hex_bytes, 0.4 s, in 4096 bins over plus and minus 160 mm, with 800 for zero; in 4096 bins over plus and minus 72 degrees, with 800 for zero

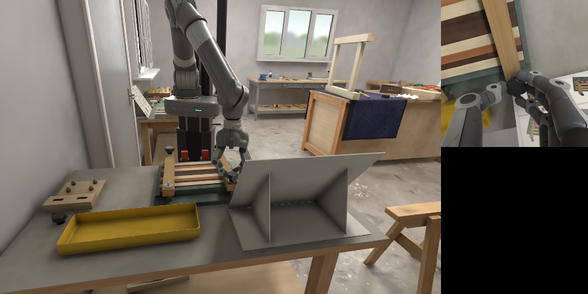R 51 397 734, 3 100 0, 100 -3 -9, 34, tips 0 -26 176, 30 12 174, 0 31 179, -30 13 174. Base. Camera 1353, 1 37 93, 100 -3 0

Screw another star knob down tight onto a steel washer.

800800800800800800B2680077080880089981080087E802800896814800800800
